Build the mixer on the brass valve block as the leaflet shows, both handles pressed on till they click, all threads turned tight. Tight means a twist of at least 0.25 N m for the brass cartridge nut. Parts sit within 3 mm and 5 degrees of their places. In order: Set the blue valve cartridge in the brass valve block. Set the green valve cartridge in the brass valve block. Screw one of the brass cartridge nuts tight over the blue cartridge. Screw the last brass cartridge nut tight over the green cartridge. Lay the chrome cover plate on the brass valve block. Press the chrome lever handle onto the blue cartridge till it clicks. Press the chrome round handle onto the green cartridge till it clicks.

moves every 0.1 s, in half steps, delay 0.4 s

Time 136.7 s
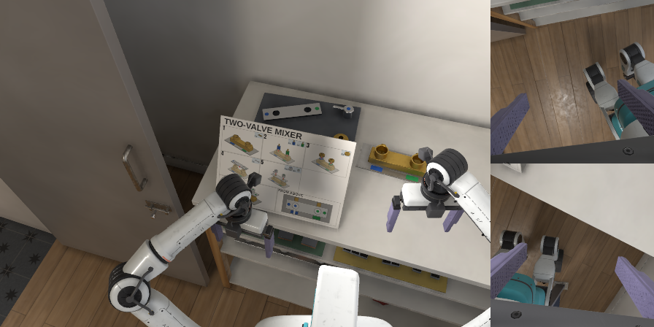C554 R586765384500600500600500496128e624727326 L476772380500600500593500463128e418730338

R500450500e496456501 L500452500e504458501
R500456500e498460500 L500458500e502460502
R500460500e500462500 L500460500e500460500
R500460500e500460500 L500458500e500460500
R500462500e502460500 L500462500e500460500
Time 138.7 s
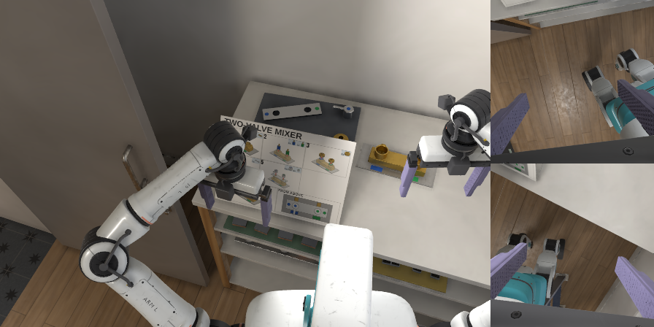C554 R586722384500600500600500496128e624684326 L476728380500600500593500463128e418687338

hold
hold
hold
B500500502
B500500508
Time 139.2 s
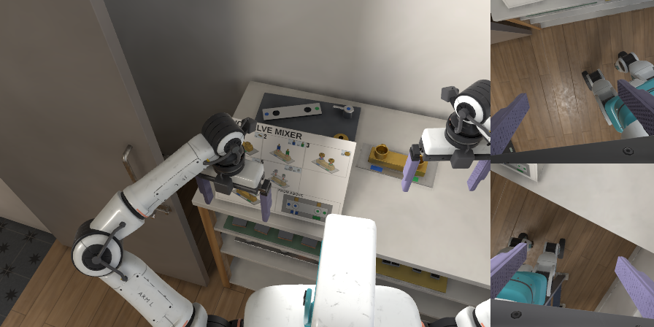C554 R586717384500600500600500496128e624678326 L476724380500600500593500463128e417681339

B500500517
L498500500 B500500528
R498498500 B500500539
B500500548
R498500500 L498500498 B500500556
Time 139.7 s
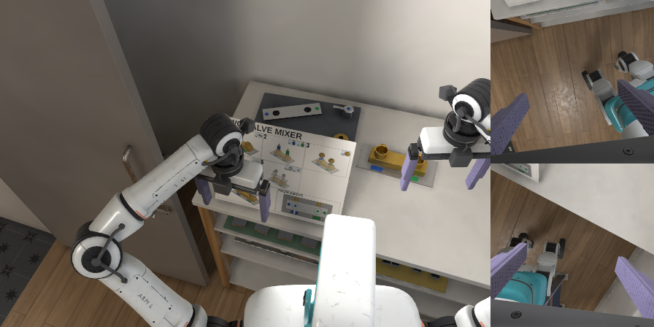C554 R584717385500600500600500498128e624678327 L474724379500600500593500464128e417681337

R498500500 B500500563
R498500500 B500500569
B500500573
B500500576
B500500578
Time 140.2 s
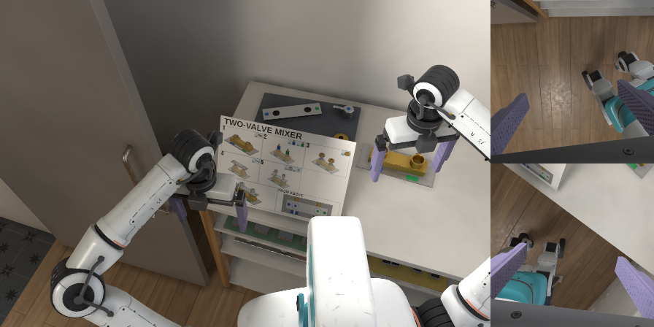C554 R567717395500600500599500516128e617678343 L460724369500600500598500481128e412681321

B500500578
B500500577
B500500575
R500500500 B500500571
B500500565
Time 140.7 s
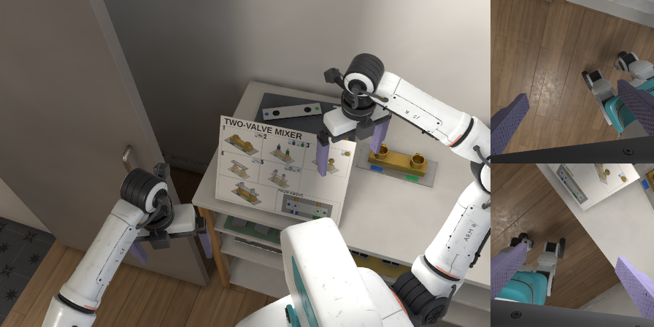C554 R540717404500600500592500540128e600678369 L443724352500600501600500507128e409681289

B500500558
B500500550
B500500542
R502500501 B500500532
B500500522
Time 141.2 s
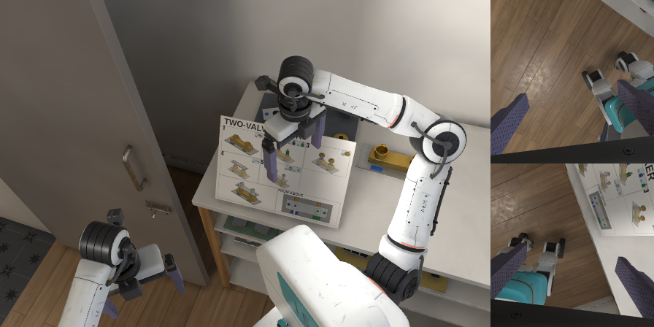C554 R507717405500600500575500566128e577678388 L430724326500600501593500536128e415681259

L500500503 B500500511
R503500500 B503500502
B510500493
B521500485
R496502505 B532499478
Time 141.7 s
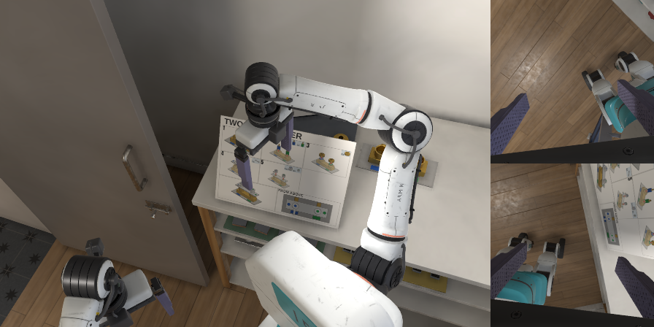C554 R493717402500600500566500575128e563678395 L427724314500600501588500548128e421681244

L496502505 B542499471
R499502504 B550499466
R501500503 B557498461
B561497458
L500500504 B564497455
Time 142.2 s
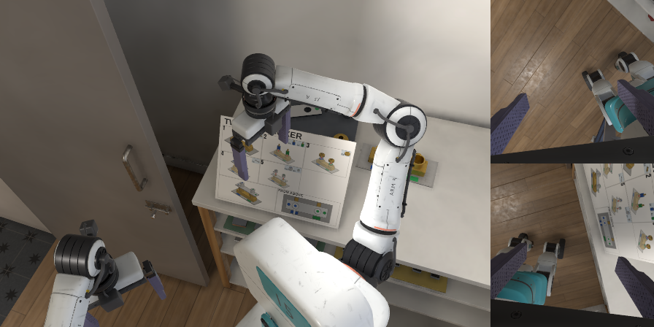C554 R492716408500600500569500572128e560678399 L422724323500600501590500545128e413681253

B566497455
B565497455
B562498457
B558498460
B552498464
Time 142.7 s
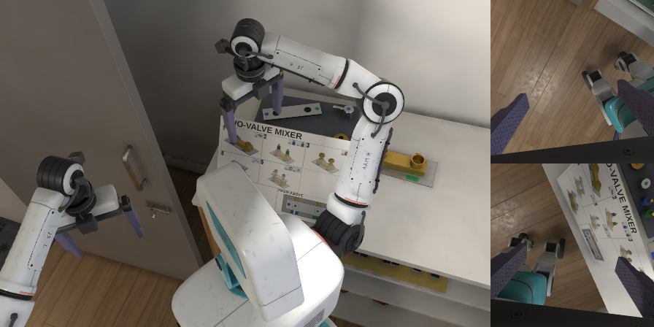C554 R487717437500600500580500559128e554678415 L404724366500600500596500529128e386681292

B544498469
B535499475
B525500483
R499498496 L500500494 B514500490
hold
